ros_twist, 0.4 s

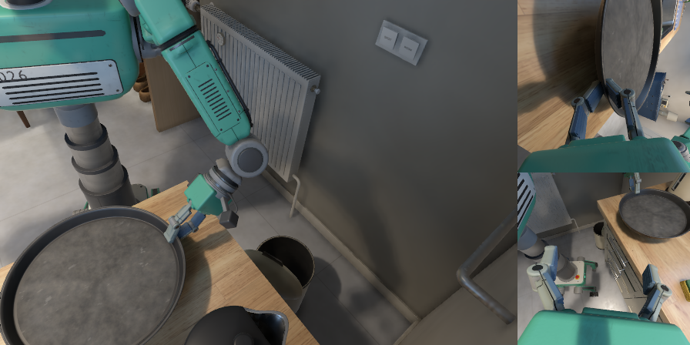R 361 -210 1108, 2 84 -54, 97 -15 -20, 116. L 530 208 974, 24 -73 -64, 21 -61 77, 4. Base. Camera 902 218 1547, -63 26 -73, 30 95 8

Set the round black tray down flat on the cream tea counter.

right_twist: {linear: {x: 0.001, y: 0.001, z: 0.000}, angular: {x: 0.00, y: 0.00, z: 0.00}}
right_gripper: {position: 0.116}
left_twist: {linear: {x: 0.013, y: -0.043, z: -0.088}, angular: {x: 0.39, y: 0.14, z: -0.01}}
left_gripper: {position: 0.000}
cmd_vel: {linear: {x: 0.000, y: 0.000}, angular: {z: 0.000}}
